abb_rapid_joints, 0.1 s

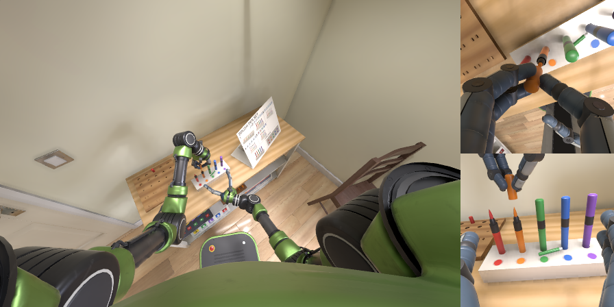R joints -17 -16 80 110 -56 -33, 457 9 132, 89 46 0, 46 -89 0, 126, tips 0 -75 145, 12 74 147, -12 74 147. L joints -12 14 95 32 -104 105, 530 88 180, 1 16 -99, -12 -98 -16, 2, tips 0 10 144, 12 -9 146, -12 -10 146. Torso joints 747. Base. Camera 102 -11 939, 54 -8 -84, -15 -99 0
T_ROB_R: MoveAbsJ [-16.9,-16.4,80.0,110.1,-55.6,-32.8], vmax, fine, tool0;
T_ROB_R: g_MoveTo 126.1;
T_ROB_R: Set_thumb [0.0,-74.9,145.4];
T_ROB_R: Set_index [11.5,74.2,146.6];
T_ROB_R: Set_middle [-11.5,73.8,146.7];
T_ROB_L: MoveAbsJ [-12.2,14.2,95.2,31.9,-104.0,104.9], vmax, fine, tool0;
T_ROB_L: g_MoveTo 2.4;
T_ROB_L: Set_thumb [0.0,9.6,144.1];
T_ROB_L: Set_index [11.5,-9.4,146.3];
T_ROB_L: Set_middle [-11.5,-10.3,145.9];
Set_torso [747.1];
Set_base [0.0,0.0,0.0];

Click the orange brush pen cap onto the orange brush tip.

T_ROB_R: Set_thumb [0.0,-75.1,145.3];
T_ROB_R: Set_middle [-11.5,74.2,146.5];
T_ROB_L: MoveAbsJ [-12.7,14.1,94.7,32.4,-103.6,104.4], vmax, fine, tool0;
T_ROB_L: g_MoveTo 0.0;
T_ROB_L: Set_thumb [0.0,-5.9,136.6];
T_ROB_L: Set_index [11.5,4.4,140.0];
T_ROB_L: Set_middle [-11.5,2.4,140.5];
Set_base [-0.1,-0.2,0.0];
